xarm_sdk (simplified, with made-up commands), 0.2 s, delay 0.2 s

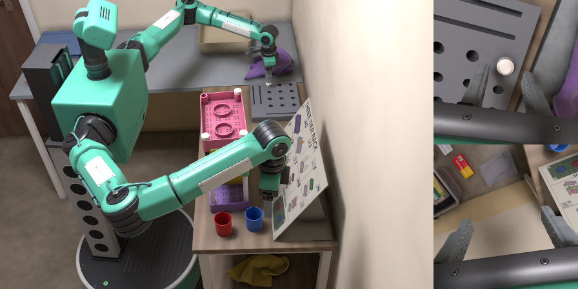R 636 -395 339, -1 0 -100, 6 100 -1, 88. L 570 549 74, 0 0 -100, -20 98 0, 42. Base. Camera 677 -1195 1269, -15 72 -67, 99 15 -7
right.set_servo_cartesian([635.7, -394.6, 339.3, -179.7, -0.3, 176.4])
right.set_gripper_position(680)
left.set_servo_cartesian([570.3, 548.5, 73.7, -179.7, 0.0, -168.4])
left.set_gripper_position(327)
base.move(0.0, 0.0, 0.0)

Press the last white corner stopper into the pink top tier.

right.set_servo_cartesian([635.8, -394.5, 339.2, -179.7, -0.3, 176.4])
left.set_servo_cartesian([570.6, 548.8, 45.4, -179.7, 0.0, -168.8])
base.move(0.2, 0.0, 0.0)
